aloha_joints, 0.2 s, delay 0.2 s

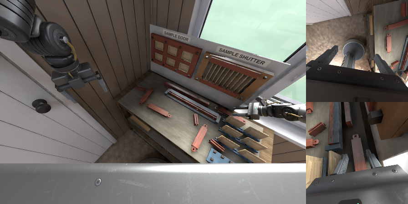R joints 72 71 -122 61 -6 49 -124, 493 -586 80, 40 57 -72, 82 -58 0, 55. L joints 137 39 -118 134 -68 28 30, 395 259 386, 1 0 -100, 48 -88 0, 110. Torso joints 762. Base. Head 0 54. Camera 124 0 708, 58 0 -81, 0 -100 0
[2.385, 0.685, -2.051, 2.336, -1.193, 0.481, 0.527, 1.00, 1.258, 1.234, -2.138, 1.068, -0.098, 0.847, -2.169, 0.50, 0.762, 0.000, 0.000, 0.000, 0.000, 0.948]

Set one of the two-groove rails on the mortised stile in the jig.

[2.396, 0.700, -2.030, 2.378, -1.196, 0.500, 0.359, 1.00, 1.232, 1.228, -2.125, 1.054, -0.078, 0.848, -2.161, 0.50, 0.762, 0.000, 0.000, 0.000, 0.001, 0.948]
